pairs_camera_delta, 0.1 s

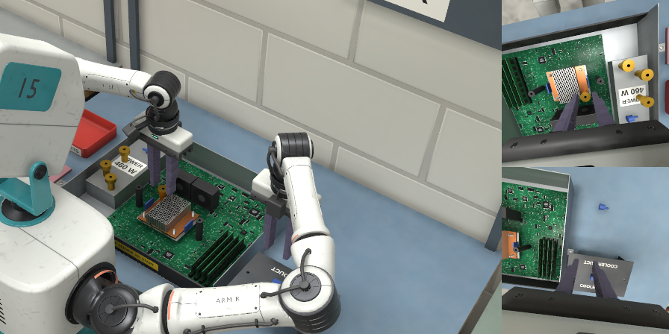R 56 161 1583, -7 74 66, 83 42 -37, 34. L -195 37 1750, -7 75 66, -81 -43 40, 34. Base. Camera 1265, 7 -75 -66

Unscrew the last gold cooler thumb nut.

R: position x=+0 y=+0 z=+0 | L: position x=-1 y=+6 z=+5 rotation rx=-1.7 ry=+18.6 rz=+16.6 | base forward=+0 left=+0 turn_left=+0.0
